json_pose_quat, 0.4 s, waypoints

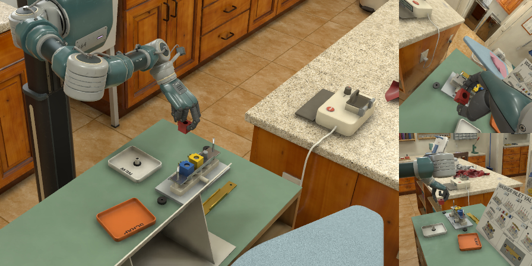R 446 48 988, 0 1 -100, 100 -1 0, 36, tips 15 21 124, 24 72 125, 6 72 125, -10 41 57, -21 40 52. Base. Camera 1312 -1154 2045, -45 67 -59, 81 59 5
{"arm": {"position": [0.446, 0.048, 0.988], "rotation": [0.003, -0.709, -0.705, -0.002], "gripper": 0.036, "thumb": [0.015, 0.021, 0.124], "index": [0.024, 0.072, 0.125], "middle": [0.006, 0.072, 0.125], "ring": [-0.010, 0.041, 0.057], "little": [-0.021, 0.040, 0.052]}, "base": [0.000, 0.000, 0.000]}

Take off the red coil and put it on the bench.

{"arm": {"position": [0.431, 0.051, 0.901], "rotation": [0.005, -0.709, -0.705, 0.001], "gripper": 0.021, "thumb": [0.016, 0.034, 0.121], "index": [0.023, 0.065, 0.124], "middle": [0.006, 0.065, 0.123], "ring": [-0.010, 0.042, 0.056], "little": [-0.022, 0.042, 0.050]}}
